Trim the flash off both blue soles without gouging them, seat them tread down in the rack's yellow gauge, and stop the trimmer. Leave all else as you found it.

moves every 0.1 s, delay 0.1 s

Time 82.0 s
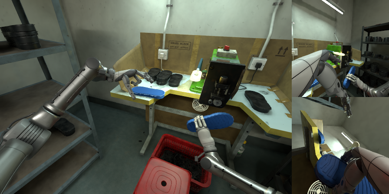C532 R585648402528512595452416525079t511501634i525596636m507597635r489597631e616621275 L495576390568566468433540438104t509510633i525389635m507387636r489457571e404583319 E500532

R510496526502505494500t499533498
R504492517t499533498 L497498498
R502493508t499533498e496494510
Rt499533498
Rt499533498
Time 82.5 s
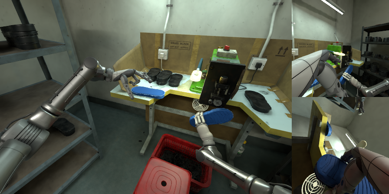C532 R591649414537504593444421526079t511501634i525596636m507597635r489597631e607621285 L493576390568565468433540438104t509510633i525389635m507387636r489457571e403583318 E500532

Rt499533498
Rt499533498
R499497499t499533498i499483499
R498497499t499533498
Rt499533498
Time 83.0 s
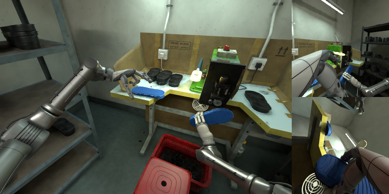C532 R591649414537505593445421526079t511501634i525596636m507597635r489597631e607621286 L493576390568565468433540438104t509510633i525389635m507387636r489457571e403583318 E500532

R499497499t499533498
Rt499533498
Rt499533498
Rt499533498
Rt499533498
